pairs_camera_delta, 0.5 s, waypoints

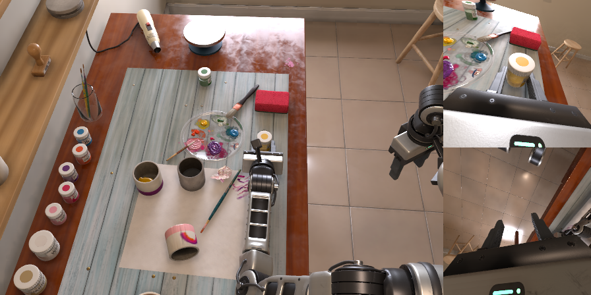R 414 44 1032, 6 59 81, -89 40 -23, 58. L 126 -8 1378, 11 -52 84, 99 6 -10, 41. Camera 1138, -4 -59 -80

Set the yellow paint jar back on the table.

R: position x=+0 y=+0 z=+0 | L: position x=+1 y=+8 z=+12 rotation rx=+0.0 ry=-0.7 rz=+0.2 grip=-10
